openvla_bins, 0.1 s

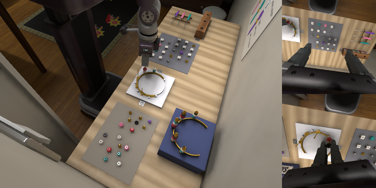R 18 -136 707, -3 54 84, 11 -84 54, 15. L 148 -411 668, -3 54 84, 45 -74 50, 94. Base. Camera 1398, 3 -54 -84

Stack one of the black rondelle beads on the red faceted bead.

128 129 129 128 128 128 25 128 128 128 128 128 128 255 128 128 128
